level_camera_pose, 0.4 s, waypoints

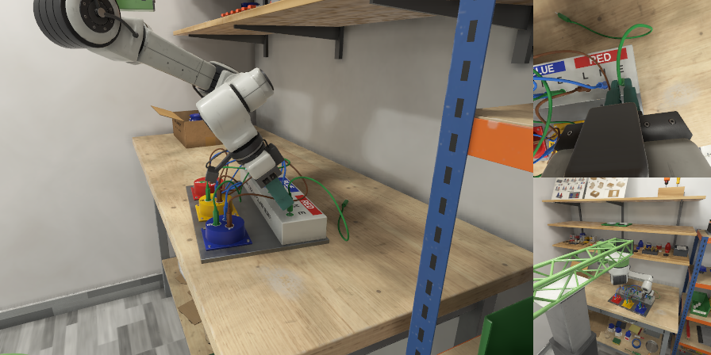R 33 290 679, 51 85 14, 27 0 -96, 11. Base. Camera 387, 0 33 94, 100 1 0
R508573420551585514527500404011 B500500500

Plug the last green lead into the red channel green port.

R508577420551585514527500404000
